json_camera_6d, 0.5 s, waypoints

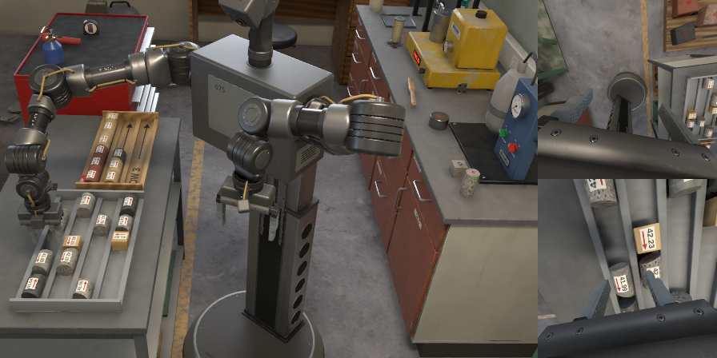R -649 175 1693, -5 79 61, 100 -1 9, 59. L -50 110 1310, -5 79 61, -95 -23 22, 110. Base. Camera 2128, 5 -79 -61
{"right": {"position": [-0.649, 0.175, 1.693], "rotation": [-0.076, -0.611, 0.788, 0.996, -0.009, 0.089], "gripper": 0.059}, "left": {"position": [-0.050, 0.110, 1.310], "rotation": [-0.316, 0.564, -0.763, -0.947, -0.232, 0.221], "gripper": 0.110}, "base": [0.000, 0.000, 0.000]}

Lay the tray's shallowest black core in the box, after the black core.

{"right": {"position": [-0.663, 0.265, 1.600], "rotation": [-0.039, -0.610, 0.791, 0.998, 0.016, 0.061], "gripper": 0.059}, "left": {"position": [-0.050, 0.111, 1.310], "rotation": [-0.316, 0.565, -0.762, -0.947, -0.233, 0.220], "gripper": 0.110}, "base": [0.000, 0.000, 0.000]}
